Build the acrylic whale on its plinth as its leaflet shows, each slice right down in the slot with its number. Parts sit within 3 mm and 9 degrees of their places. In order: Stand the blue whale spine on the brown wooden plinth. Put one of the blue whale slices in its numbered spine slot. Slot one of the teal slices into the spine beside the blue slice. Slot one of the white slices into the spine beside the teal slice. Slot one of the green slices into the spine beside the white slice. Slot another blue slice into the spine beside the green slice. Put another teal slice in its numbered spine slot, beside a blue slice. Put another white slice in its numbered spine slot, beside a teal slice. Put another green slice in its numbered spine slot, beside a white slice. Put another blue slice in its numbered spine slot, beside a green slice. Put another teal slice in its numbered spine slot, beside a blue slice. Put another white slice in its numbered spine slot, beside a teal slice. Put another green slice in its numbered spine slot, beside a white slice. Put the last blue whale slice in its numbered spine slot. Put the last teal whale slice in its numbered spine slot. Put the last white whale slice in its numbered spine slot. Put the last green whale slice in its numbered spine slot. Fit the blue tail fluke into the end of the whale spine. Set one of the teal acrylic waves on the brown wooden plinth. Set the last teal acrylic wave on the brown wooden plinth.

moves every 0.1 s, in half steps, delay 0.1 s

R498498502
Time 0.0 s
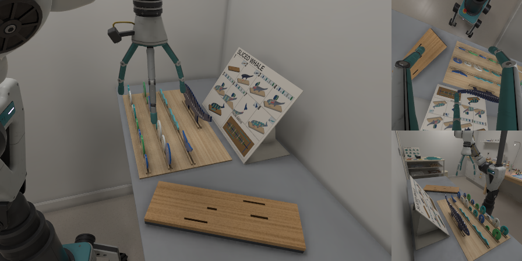C536 R476574390500600500485500599175t500404700i583548700m417548700e453501304

R498500502t500506500i495497500m505497500
R498504502t500512500i490494500m510494500
R498510502t500512500i490494500m510494500
R496514502t500511500i491495500m509495500
R496512502t500511500i490495500m510495500
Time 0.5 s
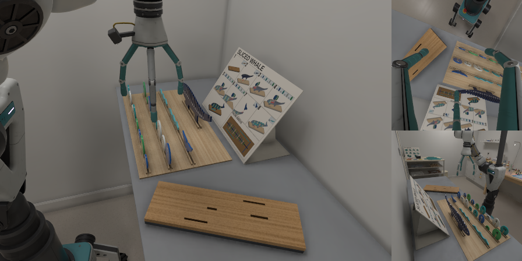C536 R476575390500600500485500599154t500417700i572542700m428542700e454501303

R496508502t500511500i491495500m509495500
Rt500511500i491495500m509495500
Rt500511500i491494500m509494500
Rt500511500i491494500m509494500
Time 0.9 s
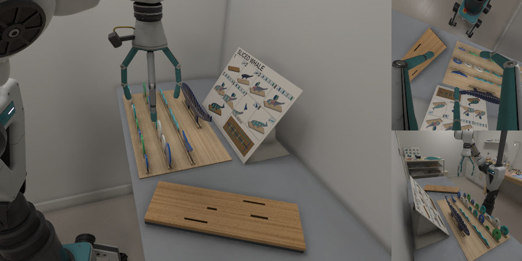C536 R476576390500600500485500599126t500432700i561535700m439535700e454501303

Rt500511500i490494500m510494500
Rt500511500i490495500m510495500
R498498502t500511500i490495500m510495500
Rt500512500i490494500m510494500
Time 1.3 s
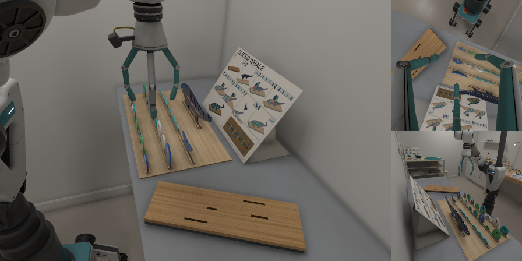C536 R476576390500600500485500599096t500447700i548528700m452528700e454501303

R496496504t500512500i490494500m510494500
Rt500512500i490494500m510494500
Rt500505500i489494500m511494500
Rt500505500i495497500m505497500
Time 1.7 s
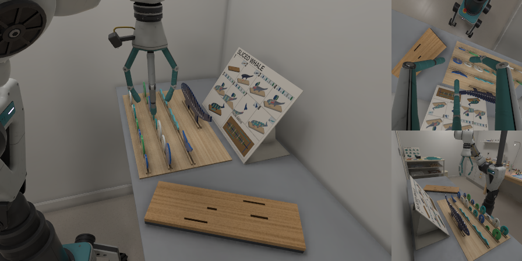C536 R476576391500600500485500599067t500462700i535520700m465520700e454501304

Rt500501500i499500500m501500500
Rt500508498i493496498m507496498
Rt500501500i499499500m501499500
Rt500505499i493496499m507496499 B500501501
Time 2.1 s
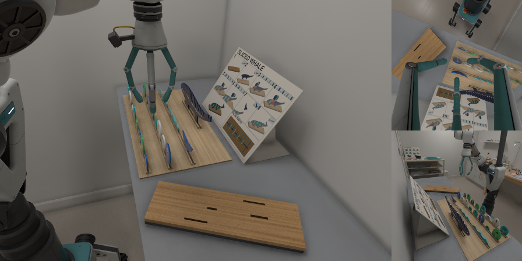C536 R476576391500600500485500599052t500468699i528516699m472516699e454501304

Rt500498501i502501501m498501501 B502510508
B504526519
B506542530
B507553538
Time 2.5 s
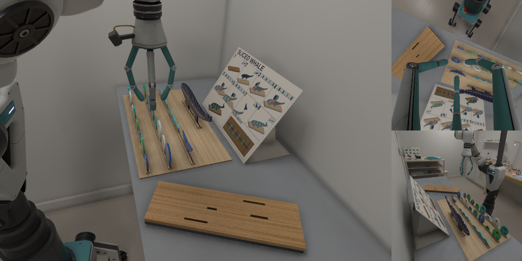C536 R475576398500600501481499598054t500466700i529517700m471517700e457501318

B508556541
B508550537
B506537529
B503519517
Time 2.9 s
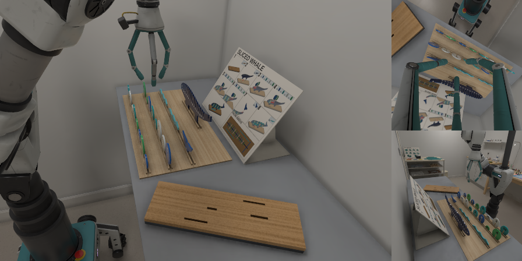C536 R469576433500600499472501596054t500466700i529517700m471517700e459501344

hold
hold
hold
hold
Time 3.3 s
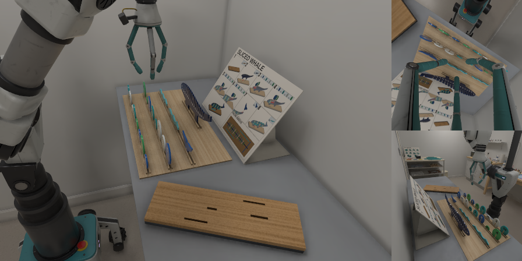C536 R468576437500600500469500595055t500466700i529517700m471517700e461501346

hold
hold
hold
hold
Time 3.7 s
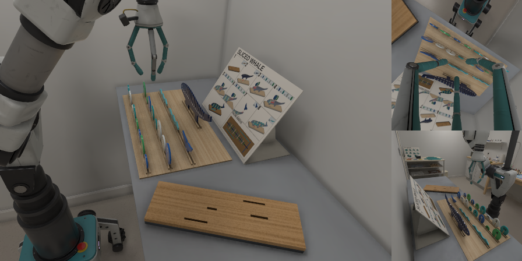C536 R468576438500600500469500595055t500466700i529517700m471517700e460501349

hold
hold
hold
hold
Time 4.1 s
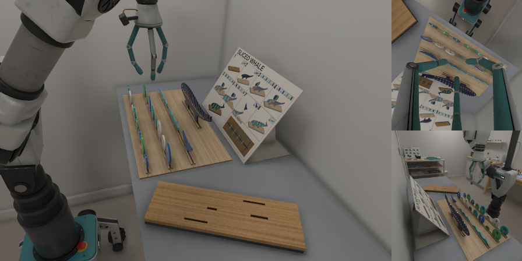C536 R468576438500600500469500595055t500466700i529517700m471517700e460501349

hold
R508504514500496500500
R520508526500492500500
R531516540500480500500
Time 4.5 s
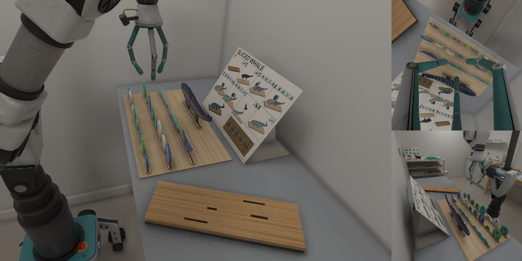C536 R468576439500600500468500595055t500466700i529517700m471517700e460501349

R539520549500468500500
R539520549500458500500
R537518545500452498500
R533518540500450498500
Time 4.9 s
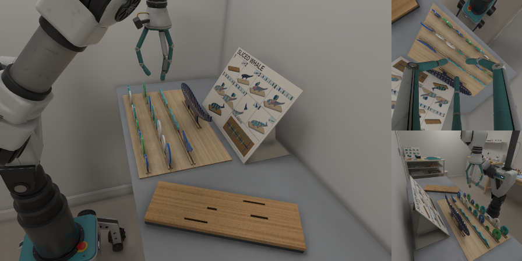C536 R475579446499600500451500587055t500466700i529517700m471517700e466506357

R531516538500448498500
R530516536500448500500
R530516536500448500500
R530518536500450500500
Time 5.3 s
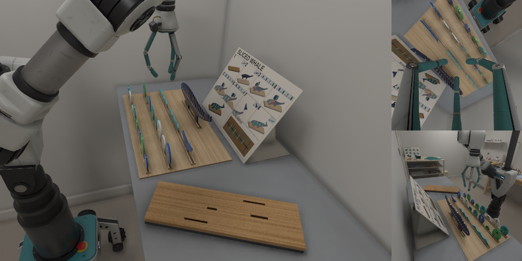C536 R480582452500600500429500571055t500466700i529517700m471517700e470511363

R530518536500450498500
R530518536502450498500
R530518536502448498500
R530520536500448500500
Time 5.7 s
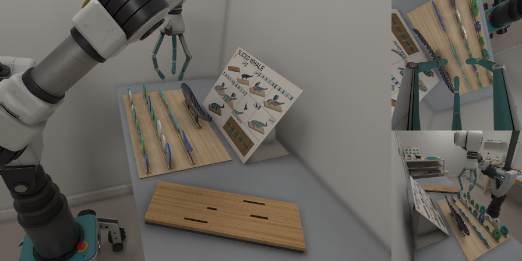C536 R485585457500600500413500550055t500466700i529517700m471517700e473516368

R530520536500448500500
R528522536500450500500
R528522536500450498500
R528522534500450498500
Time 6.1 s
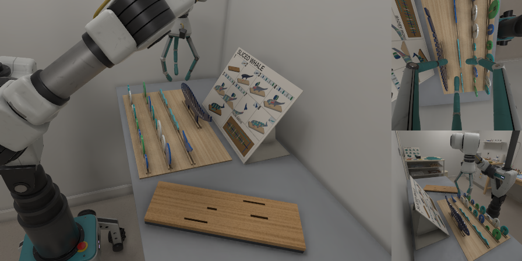C536 R489588461499600500404499528055t500466700i529517700m471517700e474520373

R528524534500450498500
R528524534500450500500
R528526534500448500500
R528528534502448500500
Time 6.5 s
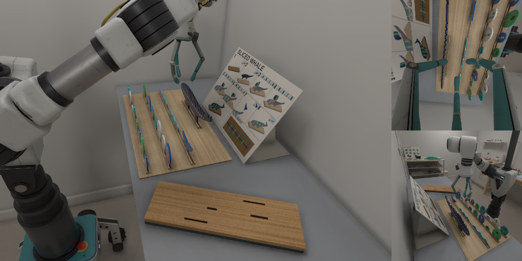C536 R494592467500600499400500499055t500466700i529517700m471517700e476526380

R530534536502450500500
R533546540502456498500
R535560542500462498500
R530564536500474498500
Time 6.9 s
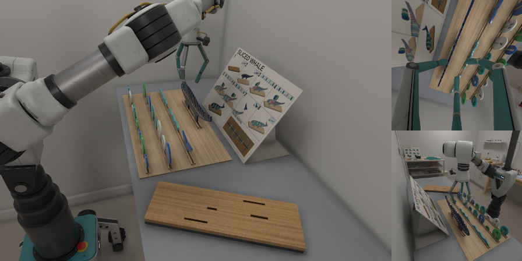C536 R499599473499600500403499475055t500466700i529517700m471517700e478533386

R522562526
R510548514
R504532506e502514508
hold
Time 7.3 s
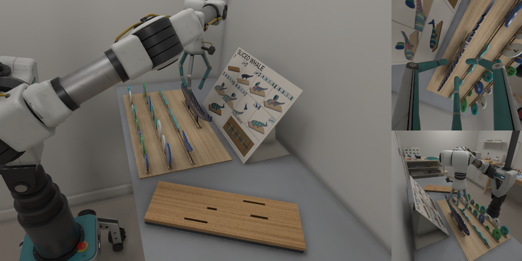C536 R503607476500600500405500469055t500466700i529517700m471517700e478538390

hold
R496502502
hold
hold
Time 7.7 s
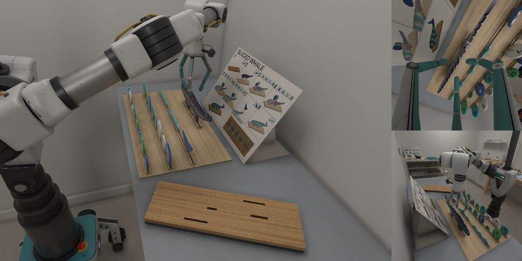C536 R503608476500600500405500469055t500466700i529517700m471517700e478538390

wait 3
R496512500t500505500i495497500m505497500
R496528500
R494550498t500506500i495497500m505497500
R494564498t500505500i495497500m505497500
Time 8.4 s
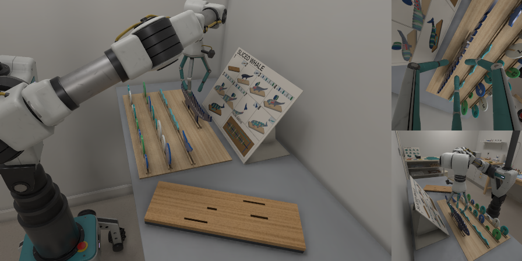C536 R502610476500600500405500469045t500471700i525514700m475514700e479539389

R496566500t500505500i495497500m505497500
R496560500t500505500i495497500m505497500
R498544500t500505500i495497500m505497500
R496528500t500505500i495497500m505497500
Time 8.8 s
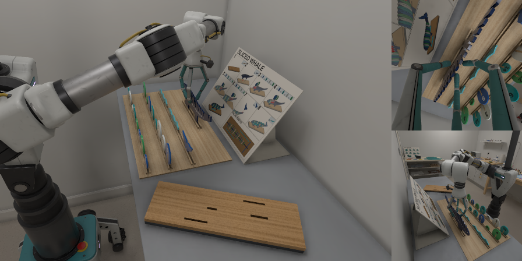C536 R502620476500600500405500469031t500478700i519511700m481511700e481543389

R496516500t500505500i495497500m505497500
Rt500505500i495497500m505497500
Rt500505500i495497500m505497500
Rt500505500i495497500m505497500
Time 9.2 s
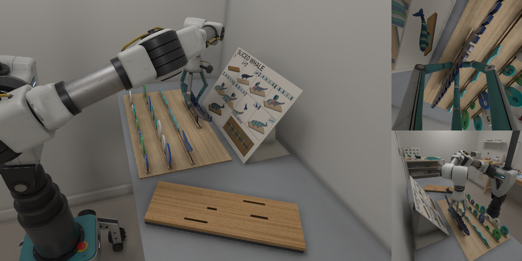C536 R502623476500600500405500469017t500484700i512507700m488507700e481544389

Rt500505500i495497500m505497500
Rt500505500i495497500m505497500
Rt500501500i495497500m505497500
Ri500500499m505496499
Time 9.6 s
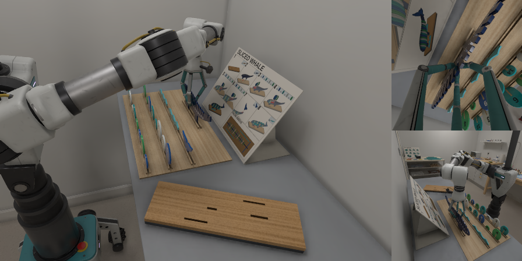C536 R502623476500600500405500469006t500489700i507505700m493505700e481544389

Rt500507497i494496497m506496497
Rt500516494i486491493m513492493
Rt500521492i477486489m522486488
Rt500521492i477485488m523485488
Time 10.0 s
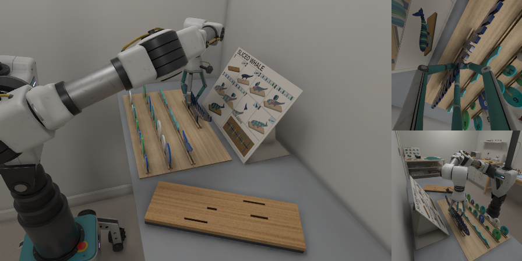C536 R502623476500600500405500469002t500490699i505504699m496504699e481544389

R498494502
R498480502
R498458500
R496426500
R496398496
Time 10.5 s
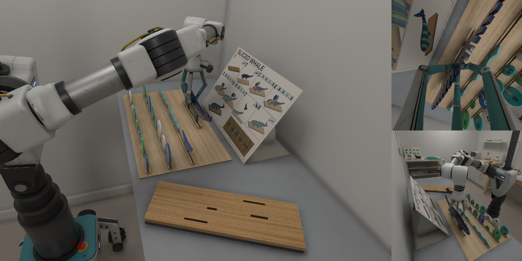C536 R502620476500600500405500469001t500491699i504504699m496504699e481542389

R500380486
R504376468
R513394438500506500500
R519416410502514500500
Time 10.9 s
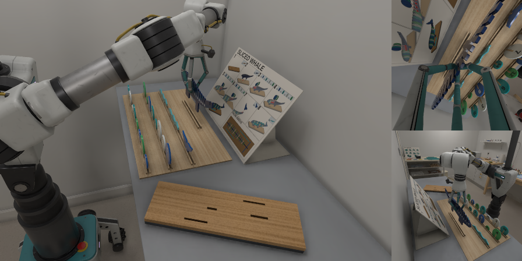C536 R503606474500600500405500469001t500491699i504504699m496504699e479536387

R524444386502526500500
R526466374504536500500e520468374
R524482376504544500500e516476372
R522492386506548500500e510480380
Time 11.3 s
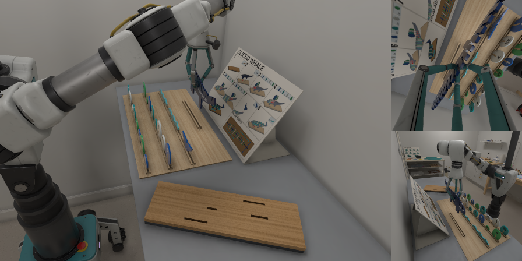C536 R507595457501600502402501481001t500491699i504504699m496504699e481529367

R519496396506550500500
R519496402506550502500
R519498404504552502500
R519498406504552502500
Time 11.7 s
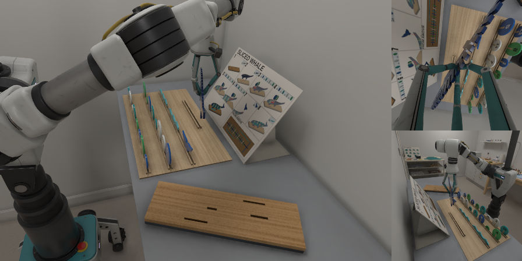C536 R510595441501600505400501507001t500491699i504504699m496504699e482526350

R519498406506552502500
R519496406506552504500
R519496404506552504500
R519496406506552504500
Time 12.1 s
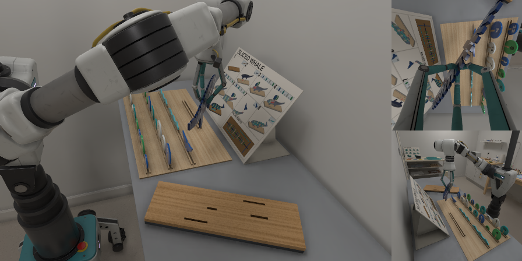C536 R514595427502600508406499534001t500491699i504504699m496504699e481527336

R519498406506550504500
R517498406506550504500e479508412
R519498406506550506500
R517498406506552506500
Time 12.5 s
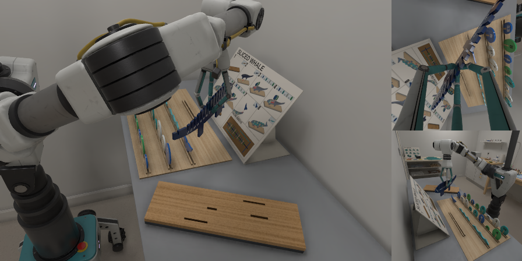C536 R517595415502599511416496554001t500491699i504504699m496504699e479527325

R519496406506552506500
R519496406506552506500
R519496406506550506500
R519498406506550506500
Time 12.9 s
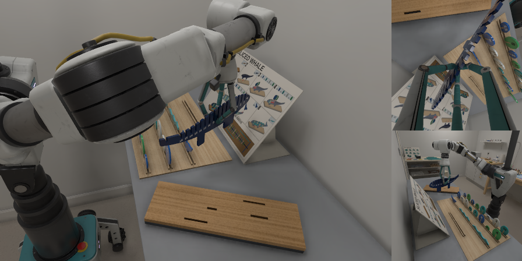C536 R521595399502599514437490577001t500491699i504504699m496504699e474530310

R519496406506550506500e467520428
R519498406506552508500e469524432
R517496406506552508500e473538432
R517498406506552508500e477546434
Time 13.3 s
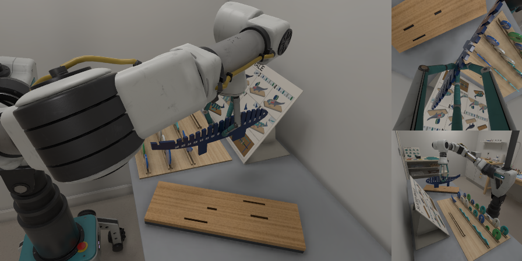C536 R524595385503598517459485590001t500491699i504504699m496504699e469533299

R519498406506550508500e475546436
R519498406506550508500e471540440
R519500402508550510500e469536444
R521506398508550510500e467540444
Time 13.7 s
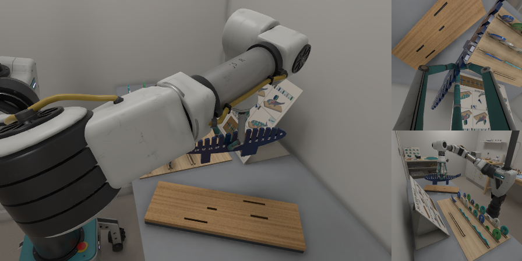C536 R528595370504598520485481597001t500491699i504504699m496504699e465540289

R523524392506546510500e471554444
R523542392506542508500e471562444
R519568406504532506500e475564450
R513584426502522504500
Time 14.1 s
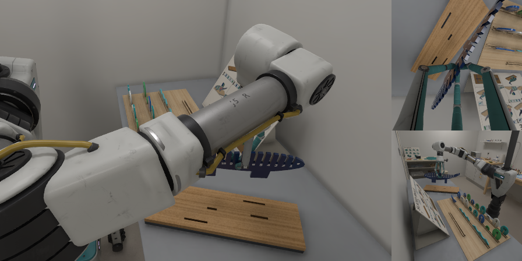C536 R532599355504597523509476597001t500491699i504504699m496504699e460547281

R507586454500512502500
R502576478
R498554492
R498534498
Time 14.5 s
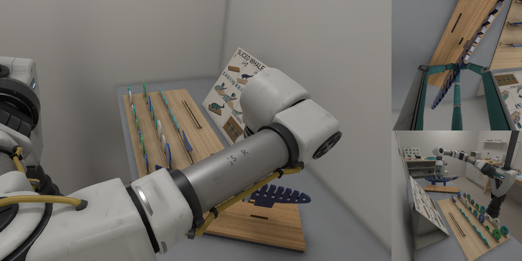C536 R533612347504597524517476596001t500491699i504504699m496504699e458554277

hold
R498506502
hold
R496498502
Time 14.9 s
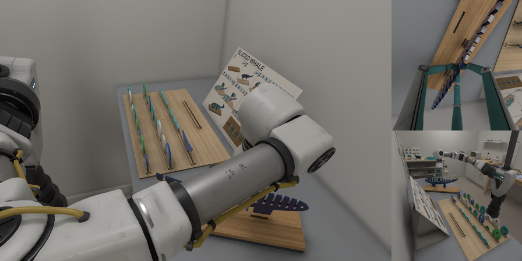C536 R533615347504597523517476596001t500491699i504504699m496504699e458554277

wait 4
R496494502
hold
hold
R496502500502500502500
R496506498
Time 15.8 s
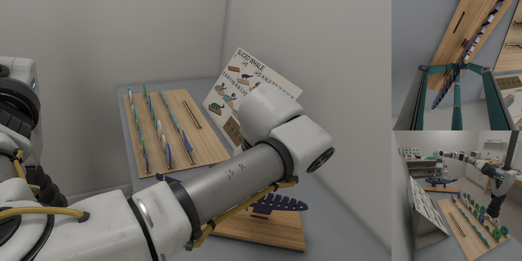C536 R533615347504597523517476596001t500491699i504504699m496504699e458555277

R498510496502500504500
R498508496
R498508498
R496508500
